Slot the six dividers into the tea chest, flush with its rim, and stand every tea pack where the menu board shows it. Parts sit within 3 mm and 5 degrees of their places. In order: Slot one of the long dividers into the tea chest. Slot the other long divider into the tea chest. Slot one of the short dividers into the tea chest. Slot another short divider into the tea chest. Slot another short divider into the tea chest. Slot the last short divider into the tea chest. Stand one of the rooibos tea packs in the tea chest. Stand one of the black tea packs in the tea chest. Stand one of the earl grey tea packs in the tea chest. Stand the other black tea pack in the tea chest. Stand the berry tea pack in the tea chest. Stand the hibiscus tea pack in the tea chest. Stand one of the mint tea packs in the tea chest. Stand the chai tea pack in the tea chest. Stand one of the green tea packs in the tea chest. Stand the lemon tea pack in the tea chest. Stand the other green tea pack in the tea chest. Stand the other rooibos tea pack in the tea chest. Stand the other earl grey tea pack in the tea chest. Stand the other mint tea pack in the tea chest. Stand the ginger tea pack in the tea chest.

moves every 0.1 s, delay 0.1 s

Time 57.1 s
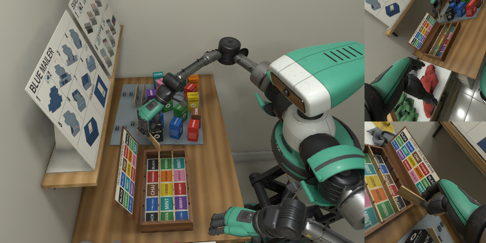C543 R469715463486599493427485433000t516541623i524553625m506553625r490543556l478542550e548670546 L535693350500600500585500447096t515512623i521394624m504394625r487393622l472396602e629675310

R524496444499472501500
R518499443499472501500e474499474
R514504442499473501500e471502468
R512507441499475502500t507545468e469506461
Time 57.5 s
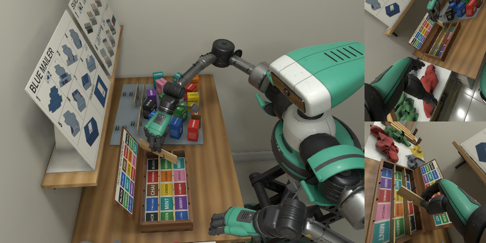C543 R478714439489599488461484409000t516541623i524553625m506553625r490543556l478542550e537670535 L535693350500600500585500447096t515512623i521394624m504394625r487393622l472396602e629675310

R511510441498477501500e470510457
R509513442498478501500e474513456
R508517448499481501500e478516456
R506519457499485501500e484516462
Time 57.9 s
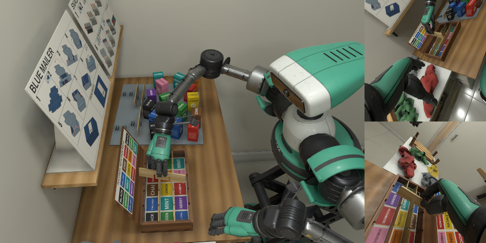C543 R483719414492598483494483402000t515541623i524553625m506553625r490543556l478542550e526675517 L535693349499600500585500447096t515512623i521394624m504394625r487393622l472396602e629675310

R504520472499491501500
R502517485499495501500
R501510495
hold
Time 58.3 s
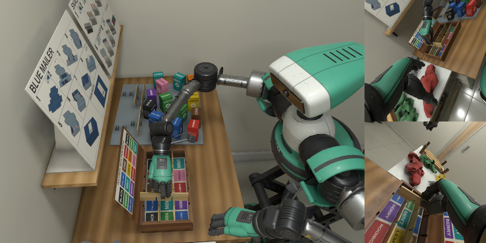C543 R484726403494598482507482402000t515541623i524553625m506553625r490543556l478542550e523680509 L535693349500600500585500447096t515512623i521394624m504394625r487393622l472396602e629675310

hold
hold
hold
R501501500
R503503500500500499500
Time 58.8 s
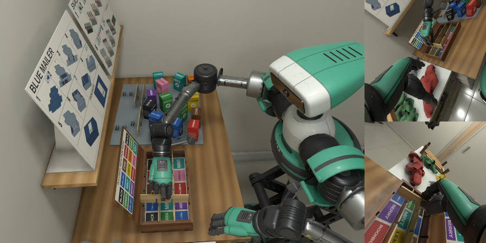C543 R484727403493598481507482402000t515541623i524553625m506553625r490543556l478542550e523680509 L535693349499600500585501447096t515512623i521394624m504394625r487393622l472396602e629675310

R504505500
R503505500
R501505500
R501505501
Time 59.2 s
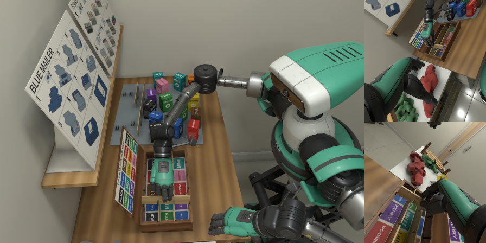C543 R486729403494598481506482402000t515541623i524553625m506553625r490543556l478542550e523681509 L535693349499600500585501447096t515512623i521394624m504394625r487393622l472396602e629675310

R502505501
R502504500
R501505500
R501506500
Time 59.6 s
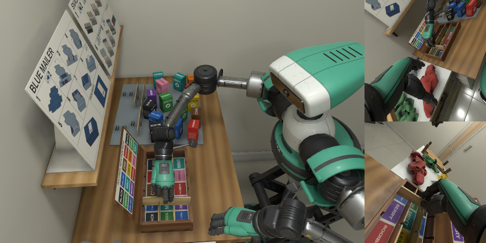C543 R486731403494598481506482402000t515541623i524553625m506553625r490543556l478542550e523682510 L535693349499600500585501447096t515512623i521394624m504394625r487393622l472396602e629675310

R500506500
R499505500500500498500
R499505500500500496500
R498505500500500495500
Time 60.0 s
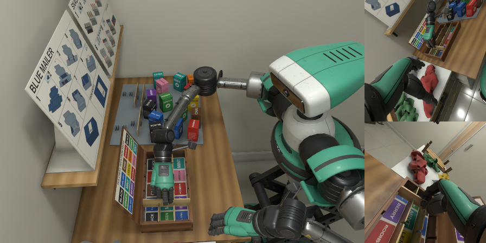C543 R486734403497598481506482402000t515541623i524553625m506553625r490543556l478542550e523684509 L535693349499600500585501447096t515512623i521394624m504394625r487393622l472396602e629675310

R498505500500500495500
R499505500
R499505500
R500505500
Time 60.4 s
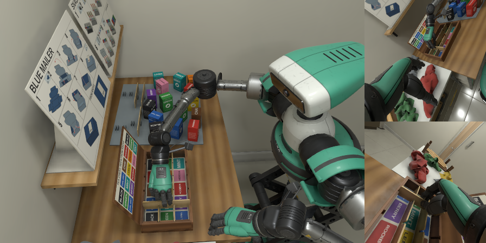C543 R485736403502598481505481402000t515541623i524553625m506553625r490543556l478542550e523686507 L535693349499600500585501447096t515512623i521394624m504394625r487393622l472396602e629675310

R500505500t506545469m497474482
R500505500
R500506500
R500505500e500499499
